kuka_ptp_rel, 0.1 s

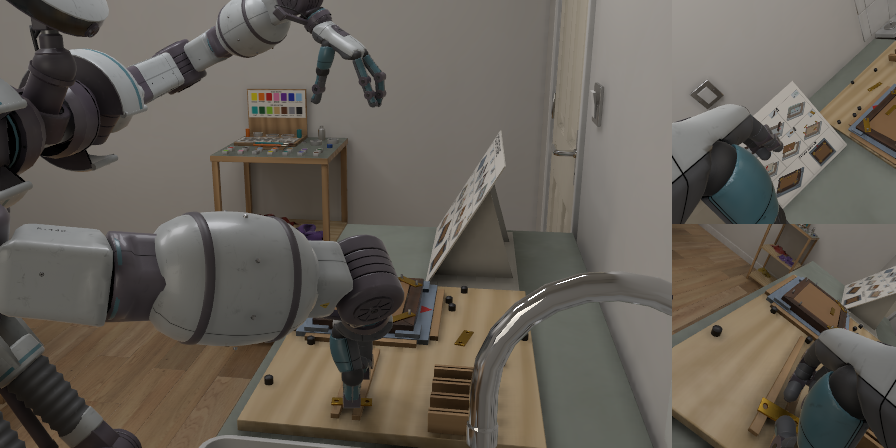R joints 114 57 -98 95 122 -61 -70, 691 -232 39, 0 1 -100, -11 99 1, 8, tips 24 38 133, 26 79 135, 9 54 93. L joints 83 95 -27 119 98 -75 14, 553 475 371, 0 0 -100, -97 25 0, 119, tips 21 14 152, 30 -130 154, 6 -130 154. Torso joints 418. Base. Camera 855 -1153 574, -19 94 -29, 98 19 -2

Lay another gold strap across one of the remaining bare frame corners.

R: PTP_REL {A1 -0.34, A2 -0.08, A3 0.04, A4 -0.03, A5 -0.17, A6 0.25, A7 -0.07}
R: GRIP(8.2)
L: PTP_REL {A1 0.02, A2 0.10, A3 -0.03, A4 0.05, A5 0.07, A6 0.07, A7 -0.01}
